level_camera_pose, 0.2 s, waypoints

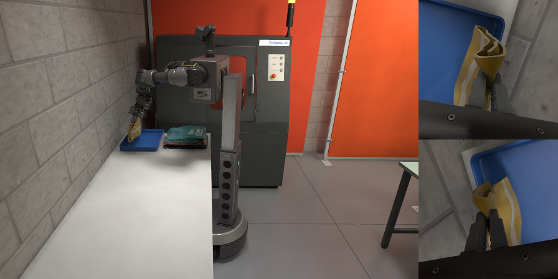R -581 728 2252, -40 92 0, 92 40 -1, 7. L -581 728 2045, -40 92 0, -92 -40 0, 9. Base. Camera 934, 0 39 92, 100 -1 0
R355682813460592500592540499007 L355682761460592500408460500009 B500500500

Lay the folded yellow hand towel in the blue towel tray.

R353684813458591500591542499005 L353684761458591500409458500005
